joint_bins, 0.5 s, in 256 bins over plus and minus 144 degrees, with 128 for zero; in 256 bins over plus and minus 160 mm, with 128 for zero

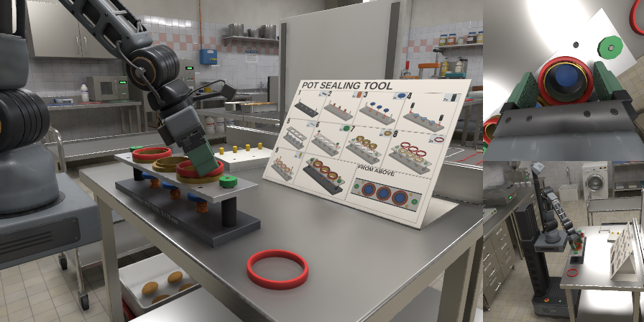R joints 42 0 138 18 18 -29, 347 -234 124, 38 -21 -90, -49 -87 0, 88. Torso joints 519. Base. Camera 24 -754 273, 60 76 -24, 78 -62 -1

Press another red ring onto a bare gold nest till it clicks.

128 129 128 129 127 127 212 128 128 128 128
